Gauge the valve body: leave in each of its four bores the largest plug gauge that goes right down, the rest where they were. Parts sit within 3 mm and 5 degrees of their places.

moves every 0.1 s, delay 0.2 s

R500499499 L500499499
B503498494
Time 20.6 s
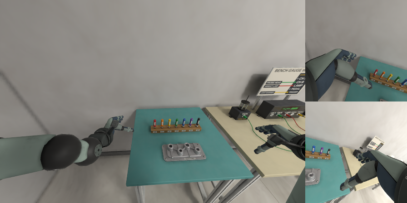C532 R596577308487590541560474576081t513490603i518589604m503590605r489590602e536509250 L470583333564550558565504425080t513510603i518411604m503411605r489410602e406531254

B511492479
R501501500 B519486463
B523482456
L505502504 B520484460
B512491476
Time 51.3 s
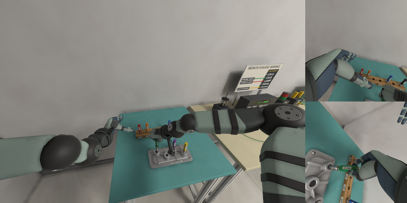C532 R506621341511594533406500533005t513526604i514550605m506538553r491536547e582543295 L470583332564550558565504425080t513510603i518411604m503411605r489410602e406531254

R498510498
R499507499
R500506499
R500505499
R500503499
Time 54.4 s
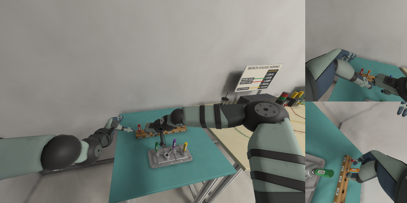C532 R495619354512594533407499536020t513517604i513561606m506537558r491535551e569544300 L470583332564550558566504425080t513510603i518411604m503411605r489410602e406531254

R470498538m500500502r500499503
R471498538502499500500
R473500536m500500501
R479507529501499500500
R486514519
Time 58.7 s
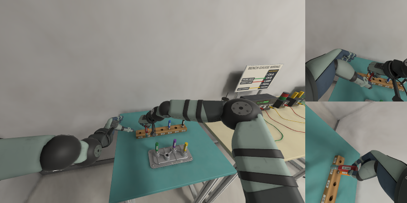C532 R495615359513593534407499537005t513526604i514549605m505537554r491535548e567543300 L470583332564550558565504424080t513510603i518411604m503411605r489410602e406531254

R547499476500498500500
R542499471e545506479
R534500467499498499500
R522500466
R511501468
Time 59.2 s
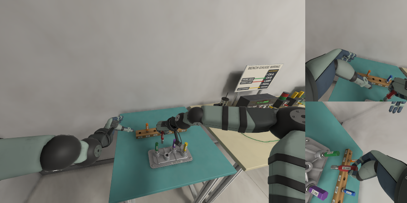C532 R516615347512593535406499534005t513526604i514549605m505538553r491536547e588544292 L470583332564550558565504424080t513510603i518411604m503411605r489410602e405531254

R505504475
R502507484
R501508492
R500507497
R500505499
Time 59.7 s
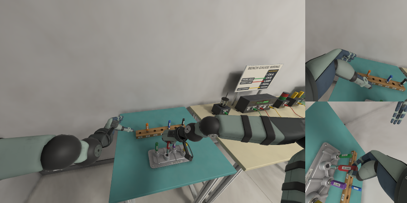C532 R522618335512593535406500533005t513526604i514549605m505538553r491536547e598546285 L470583332564550558565504425080t513510603i518411604m503411605r489410602e406531254

R499503499
R499502498
hold
R500500499
hold
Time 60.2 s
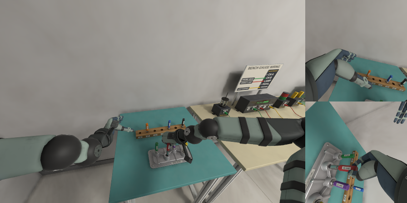C532 R522621334512593534406500533005t513526604i514549605m505538553r491536547e598547286 L470583332564550558565504425080t513510603i518411604m503411605r489410602e406531254

R500499499
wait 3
R499499499t503517494r500501500
R498499499
hold
hold
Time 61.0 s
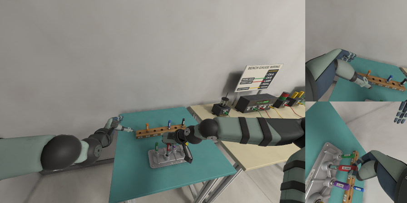C532 R521621335512593534406500533005t514526604i514549605m505538553r491536547e597547286 L470583332564550558565504425080t513510603i518411604m503411605r489410602e406531254

hold
R500504500
R499508501
R499508501
R500507499
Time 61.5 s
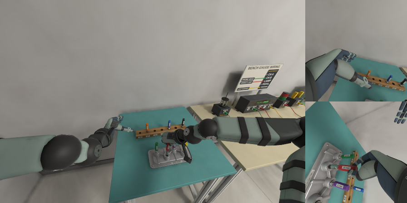C532 R521622335512593534406500533005t514526604i514549605m505538553r491536547e597547287 L470583332564550558565504425080t513510603i518411604m503411605r489410602e406531254

R500506498
R500505498
R500503499
hold
hold
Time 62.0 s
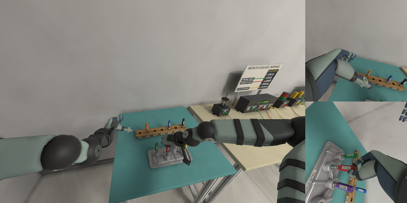C532 R521626335512593534406500533005t514526604i514549605m505538553r491536547e597549288 L470583332564550558565504425080t513510603i518411604m503411605r489410602e406531254

hold
R499504498501500500500
R499508497502500500500
R500509497
R500508498501500501500
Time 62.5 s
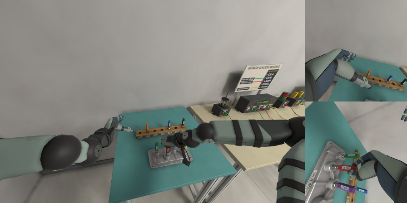C532 R521628335512593536406500533005t514526604i514549605m505538553r491536547e597550289 L470583332564550558565504425080t513510603i518411604m503411605r489410602e406531254

R500506498
R500503498
hold
hold
Rt500513496i501487495
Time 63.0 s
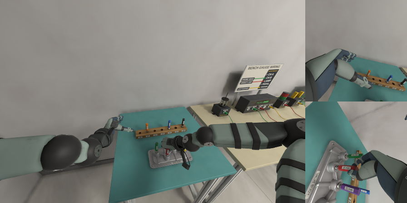C532 R521631335512592536406499533005t514526604i514549605m505538553r491536547e597552290 L470583332564550558565504425080t513510603i518411604m503411605r489410602e406531254

R499498499t500504499i500496499
Rt500499500i501500500
R500496500i501500500
R500488499t500499500i501500500
R500477499i500501500
R502467498t500497500i499503500e504489488
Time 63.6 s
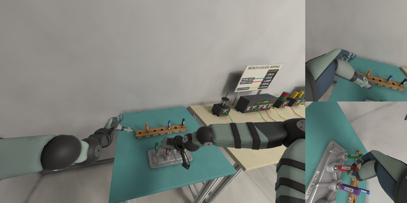C532 R521630335512593536406499534008t514524604i514551606m505538553r491536547e597550289 L470583332564550558565504425080t513510603i518411604m503411605r489410602e406531254

R506461498499500500500t500494500i499508500m500499503r500499502e507488484
R515461497497500500500t499493500i499509500m500499506r500498505e514492480
R524463497495500501500m500499506r500498505
R530470496495500501500t499498500m500500505r500498505
R531475496496500501500m500500504r500499504
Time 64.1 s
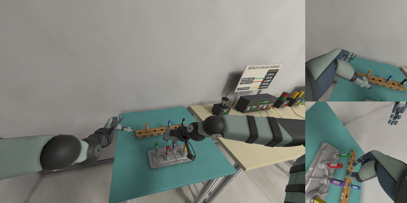C532 R526611334511593534406499533017t514518604i513559606m505536557r492535550e604546279 L470583332564550558565504425080t513510603i518411604m503411605r489410602e406531254

R526482497497500500500
R518487497497500500500r500500502
R509492498
hold
hold
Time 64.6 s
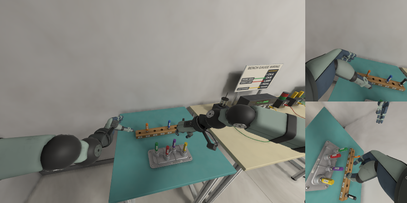C532 R538602333509596528406500533019t513517604i513561606m505536562r492533555e610549271 L470583332564550558565504425080t513510603i518411604m503411605r489410602e405531254

hold
R500499499
hold
hold
hold
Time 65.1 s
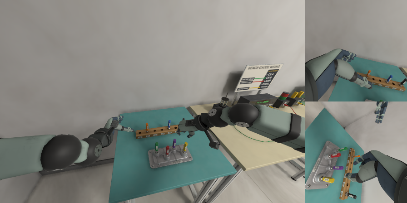C532 R539601333510596528406500533019t513517604i513561606m505536562r492534555e611549271 L470583332564550558566504425080t513510603i518411604m503411605r489410602e405531254

hold
hold
hold
hold
hold
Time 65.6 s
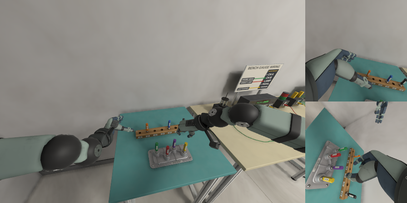C532 R539601333510596528406500533019t513517604i513561606m505536562r492534555e611549271 L470583332564550558565504425080t513510603i518411604m503411605r489410602e405531254

done
